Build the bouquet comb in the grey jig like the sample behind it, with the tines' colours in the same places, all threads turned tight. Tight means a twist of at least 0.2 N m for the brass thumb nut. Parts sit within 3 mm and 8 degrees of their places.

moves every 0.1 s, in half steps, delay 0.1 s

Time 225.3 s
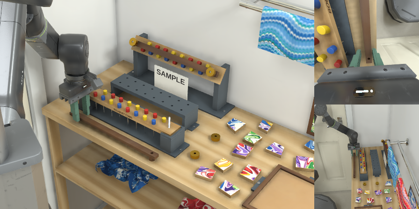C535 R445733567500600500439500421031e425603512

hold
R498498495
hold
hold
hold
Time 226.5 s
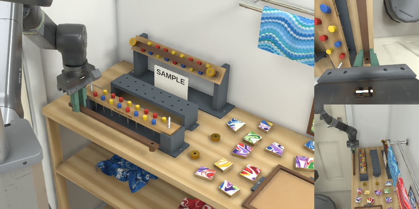C535 R445722566500600500439500421017e425597507

R524404533
R537420548
R547442558
R539480549
R522510532
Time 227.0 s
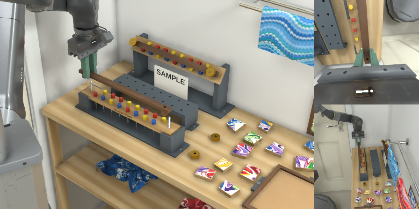C535 R454702578500600500439500421017e428594502

R510520512
R504514501
R499506497
hold
hold
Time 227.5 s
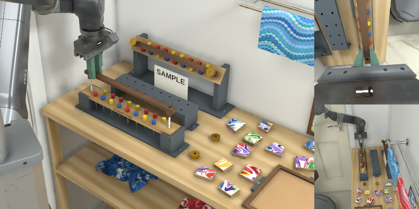C535 R456705581500600500439500421017e430598507

hold
R501504498
R500510500
R500510500
R499510497
R500512496
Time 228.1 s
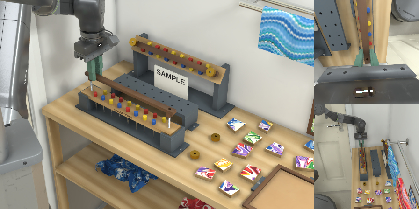C535 R456707582500600500439500421017e430599508

R499516497
R499518497
R499518497
R499510497
hold
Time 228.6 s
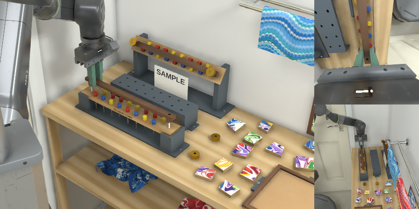C535 R456712581500600500439500421017e430600510

hold
R501512498
R501524498
R501522498
R499512497
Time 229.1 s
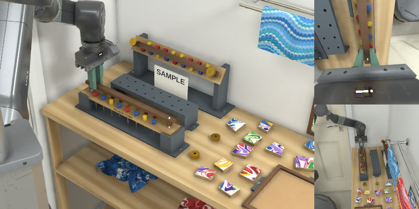C535 R456716581500600500439500421017e430602511

hold
hold
hold
R499498497500500500510
R499498497500500500509
hold
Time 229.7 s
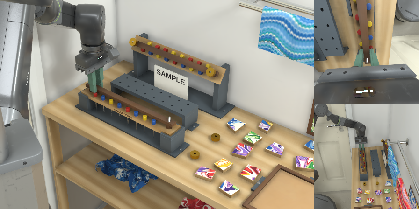C535 R456717581500600500439500421017e430603512

hold
R501496498
R501480498
R504462495501496498514
R522444481501478498500
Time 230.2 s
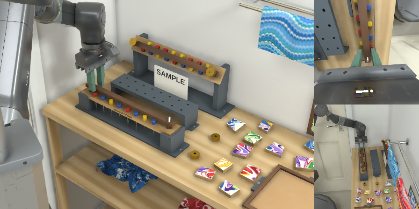C535 R456715581500600500439500421026e430602511

R546438462500456500500
R566446448499440502500
R576464441500432500500
R578478440500424500500
R576486439500418500500
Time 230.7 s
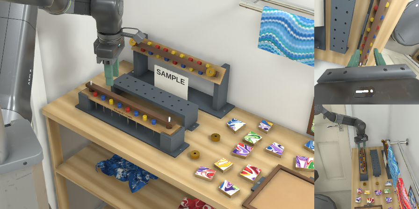C535 R471702570500600500483500401040e436594501

R574492440500418500500
R571496441498418499500
R570498445499416497500
R569504447498416499500
R569506447500416500500
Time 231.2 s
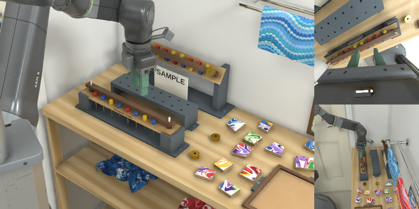C535 R491701554500600500557500418040e445590493

R569510447500416500500
R568514444501416498500
R568518444499416497500
R570524443498418499500
R572534444500418500500
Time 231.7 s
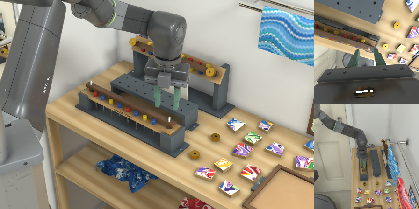C535 R510705540500600500598500483040e455591489

R571546447500422500500
R563558451499428497500
R548574463501438498500
R529582473500450500500
R514568486500472500500
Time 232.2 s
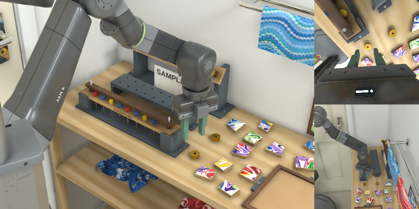C535 R527722527500600500589500546040e469598489

R504544495
R498520499
R498504499501500498500
R498498499
hold
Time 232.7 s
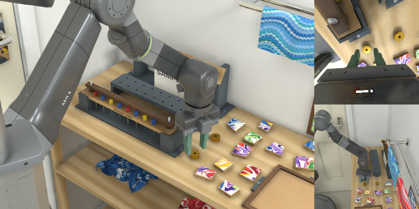C535 R528730526500600500585500553040e474604492

hold
hold
R497500501
hold
hold
R500498500
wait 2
R499512497
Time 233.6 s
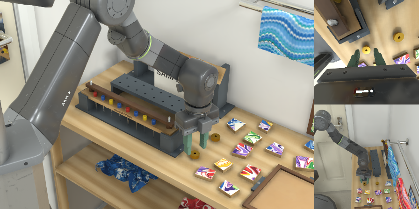C535 R528730527500600500585500553040e474604493

R499524497
R499528497
R498522499
R498512499
hold
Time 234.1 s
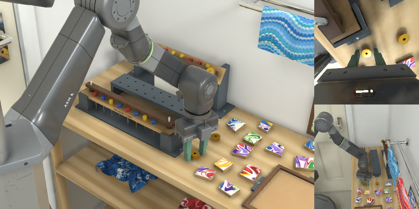C535 R528736526500600500585500553040e476607495

hold
R499498497500500500460
hold
hold
hold
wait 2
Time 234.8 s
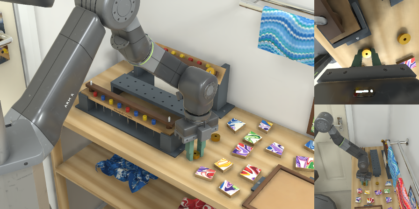C535 R528736526500600500585500553024e476607495

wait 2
R500480500
R500458500500494500500
R496434500500470500500
R492420504498442499500
R487420506498424499500
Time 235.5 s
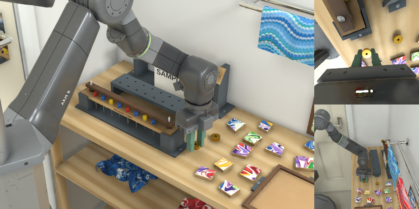C535 R528726527500600500575500566024e473603492

R484432509500418500500
R479442511500414500500
R474448512500414500500
R468454516500414500500
R465458519500414500500
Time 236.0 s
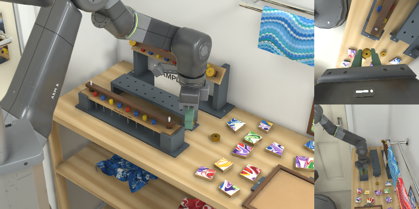C535 R523709530501600500507500600024e464594486

R457462524500414500500
R452468527500418500500
R452482527500432500500
R459498523499452502500
R476508512499474502500
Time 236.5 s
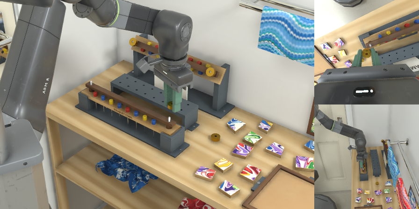C535 R511702537501600500439500580024e456589485

R490512505500488500500
hold
hold
hold
hold
R506516502
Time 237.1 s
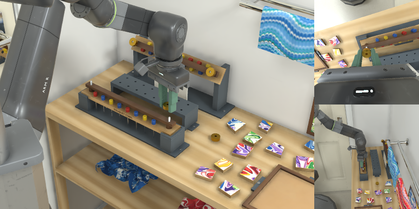C535 R509704538500600500433500574024e455590487

R509530505500502500500
R507532505
R500524500
R499518497
R499514497
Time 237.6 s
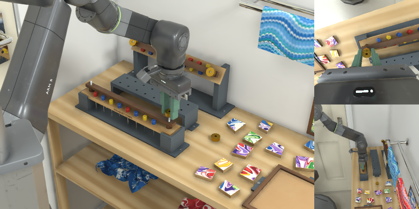C535 R510711539500600500433500575024e458593490

hold
R498502499
hold
hold
R499504497
